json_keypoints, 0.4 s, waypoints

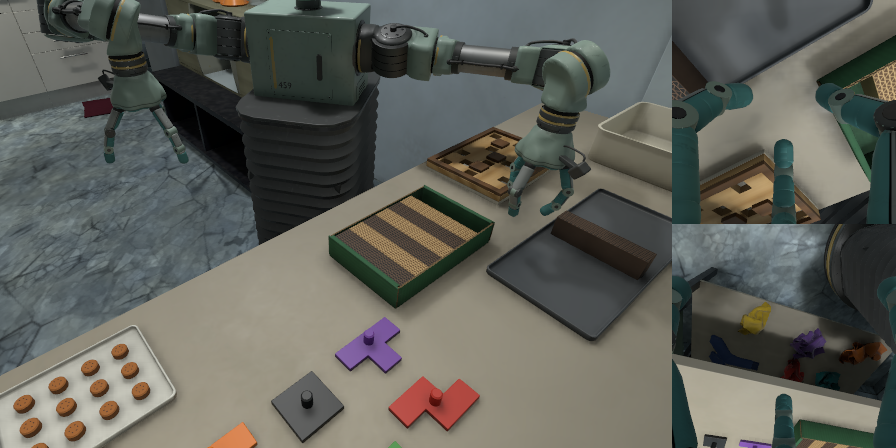R 459 -187 972, 0 0 -100, -71 71 0, 142, tips 0 -82 146, 71 41 146, -71 41 147. L 375 537 912, 7 -6 -100, 82 -57 9, 56, tips 0 36 147, 31 -18 147, -31 -18 146. Base. Camera 1089 376 1364, -76 -22 -61, -27 96 -1
{"right": {"points": [458.4, -186.8, 1092.2, 515.9, -244.0, 972.2, 401.5, -129.2, 972.1], "thumb": [0.0, -81.8, 146.4], "index": [70.7, 41.4, 146.1], "middle": [-71.2, 40.9, 146.6]}, "left": {"points": [366.2, 543.8, 1032.0, 406.0, 515.3, 916.0, 343.8, 558.7, 909.0], "thumb": [0.0, 36.3, 146.8], "index": [31.2, -18.0, 146.8], "middle": [-31.0, -18.2, 146.3]}, "base": [0.0, 0.0, 0.000]}

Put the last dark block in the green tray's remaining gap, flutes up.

{"right": {"points": [458.8, -187.2, 1091.8, 516.3, -244.4, 971.8, 401.8, -129.6, 971.8], "thumb": [0.0, -82.1, 146.6], "index": [70.6, 41.4, 146.2], "middle": [-70.9, 41.1, 146.6]}, "left": {"points": [364.0, 693.9, 1033.0, 394.3, 671.4, 912.9, 332.9, 716.4, 913.1], "thumb": [0.0, 36.9, 146.0], "index": [31.1, -17.8, 146.9], "middle": [-31.4, -18.8, 146.2]}, "base": [0.0, 0.1, 0.000]}
